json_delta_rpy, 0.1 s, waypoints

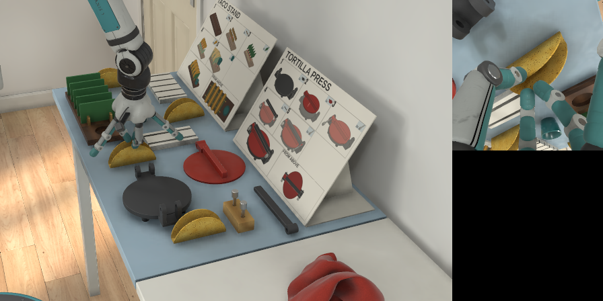R 421 -243 78, 7 19 -98, 33 92 20, 14, tips 0 -15 146, 111 -36 131, 9 12 147, -9 12 147, -113 -36 129. Base. Camera -405 -1448 921, 59 62 -51, 73 -68 3

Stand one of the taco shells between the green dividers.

{"arm": {"position": {"x": 0.8, "y": 1.2, "z": -17.1}, "grip": 0.02, "thumb": {"thumb_x": 0.0, "thumb_y": 5.0, "thumb_z": 0.0}, "index": {"index_x": 2.6, "index_y": -0.8, "index_z": -2.7}, "middle": {"middle_x": -3.7, "middle_y": -5.0, "middle_z": 0.0}, "ring": {"ring_x": 4.2, "ring_y": -5.0, "ring_z": 0.0}, "little": {"little_x": 0.0, "little_y": -0.1, "little_z": 0.2}}, "base": {"forward": -0.1, "left": -0.3, "turn_left": 0.0}}
